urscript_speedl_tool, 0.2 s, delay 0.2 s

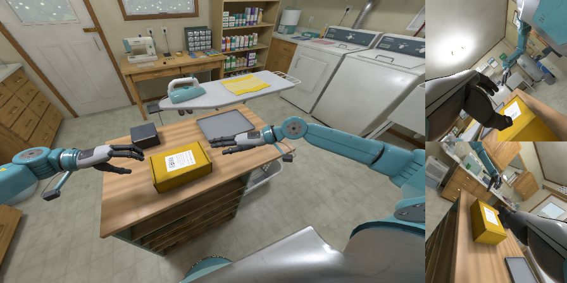R 86 432 342, -30 95 6, -94 -31 16, 30, tips 56 104 74, 27 144 97, 4 154 102. L -257 384 268, 65 73 21, -70 68 -22, 63, tips 16 -6 124, 21 -84 125, 4 -84 125. Base. Head -20 46. Camera 557, 0 72 69, 100 0 0

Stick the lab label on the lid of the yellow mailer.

speedl(in_tool([0.001, 0.000, -0.002, 0.00, 0.00, 0.00]), a=5) # right
rq_move(178) # right
set_thumb([0.000, 0.000, 0.000]) # right
set_index([0.000, 0.000, 0.000]) # right
set_middle([0.000, 0.000, 0.000]) # right
speedl(in_tool([0.008, 0.002, -0.012, 0.00, 0.00, 0.00]), a=5) # left
rq_move(95) # left
set_thumb([0.000, 0.000, 0.000]) # left
set_index([0.000, 0.000, 0.000]) # left
set_middle([0.000, 0.000, 0.000]) # left
set_base([0.000, 0.000, 0.00])
set_head([0.00, 0.00])
